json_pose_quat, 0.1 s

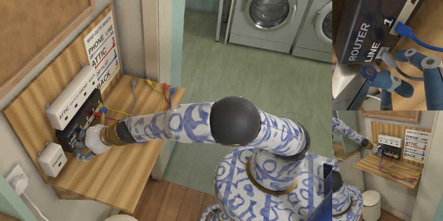R 666 129 66, 77 -3 -64, -64 2 -77, 36, tips 0 29 102, 19 12 146, -25 11 146. Base. Camera 223 569 827, 22 -65 -73, -95 -33 0
{"arm": {"position": [0.666, 0.129, 0.066], "rotation": [0.293, -0.629, 0.651, -0.308], "gripper": 0.036, "thumb": [0.000, 0.029, 0.102], "index": [0.019, 0.012, 0.146], "middle": [-0.025, 0.011, 0.146]}, "base": [0.000, 0.000, 0.000]}

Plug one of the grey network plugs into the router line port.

{"arm": {"position": [0.658, 0.129, 0.066], "rotation": [0.298, -0.640, 0.641, -0.302], "gripper": 0.034, "thumb": [0.000, 0.028, 0.102], "index": [0.019, 0.011, 0.146], "middle": [-0.020, 0.012, 0.147]}}
